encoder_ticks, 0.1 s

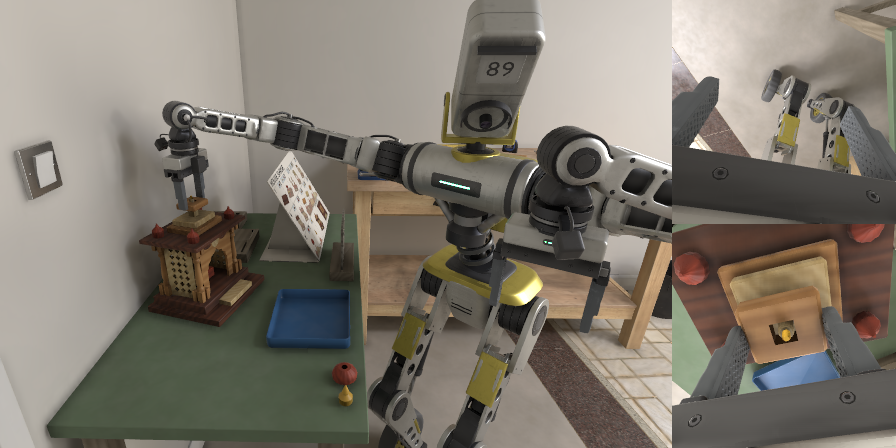R joints 113 64 -99 60 -87 105 58, 462 -523 277, -1 0 -100, -89 -46 1, 61. L joints 115 65 -89 111 -71 108 -118, 370 290 307, 0 0 -100, 22 -97 0, 102. Torso joints 365. Base. Camera 903 444 633, -64 -66 -39, -71 70 0
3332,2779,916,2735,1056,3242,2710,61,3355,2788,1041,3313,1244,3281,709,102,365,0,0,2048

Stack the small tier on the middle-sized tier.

3324,2783,915,2739,1056,3233,2709,51,3355,2788,1041,3313,1244,3281,709,102,365,0,0,2048
